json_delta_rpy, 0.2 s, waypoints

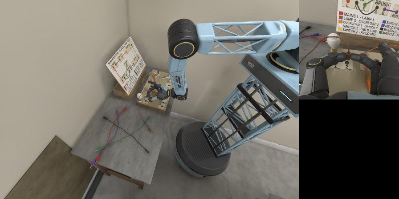R 603 -342 904, 73 -53 -43, -54 -83 12, 7, tips 0 -18 157, 30 94 177, 0 12 160, -30 94 177. Base. Camera 820 333 1732, -20 -58 -79, -96 26 6

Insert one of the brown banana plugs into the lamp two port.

{"arm": {"position": {"x": -1.2, "y": 0.9, "z": -10.7}, "grip": 0.00, "thumb": {"thumb_x": 0.0, "thumb_y": 4.1, "thumb_z": -2.1}, "index": {"index_x": 0.0, "index_y": 0.9, "index_z": -0.9}, "middle": {"middle_x": 0.0, "middle_y": -6.7, "middle_z": -3.4}, "ring": {"ring_x": 0.0, "ring_y": 0.2, "ring_z": -0.1}}, "base": {"forward": -0.6, "left": 0.0, "turn_left": 0.0}}
